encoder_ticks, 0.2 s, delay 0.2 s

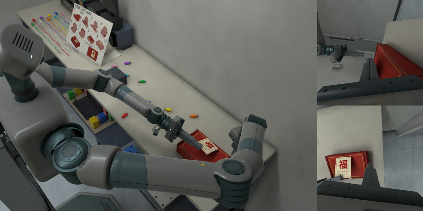R joints 99 54 -117 83 -76 68 -141, 649 -430 982, 0 11 -99, -25 -96 -10, 0. L joints 55 10 -90 82 -17 1 -2, 595 -279 960, 23 -96 -17, -29 10 -95, 0. Torso joints 809. Base. Camera -10 -705 1988, 44 53 -73, 77 -64 1
3169,2661,714,2991,1181,2821,441,0,2677,2161,1027,2985,1858,2062,2023,0,809,0,0,2048

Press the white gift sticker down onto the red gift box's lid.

3146,2553,723,3015,1164,2790,419,1,2649,2161,1032,2976,1847,2068,2010,0,809,0,0,2048
